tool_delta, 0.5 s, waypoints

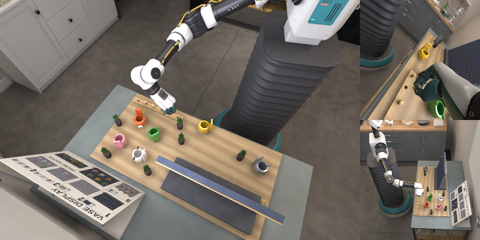R -62 834 540, -3 100 -4, 90 1 -44, 0, tips 15 37 124, 24 52 126, 6 53 125, -9 40 58, -21 40 52. Base. Camera 914, -1 86 50, 100 1 0

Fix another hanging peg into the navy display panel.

R422560444506462489499t501507498i498496499m500497499r499502498l500501499
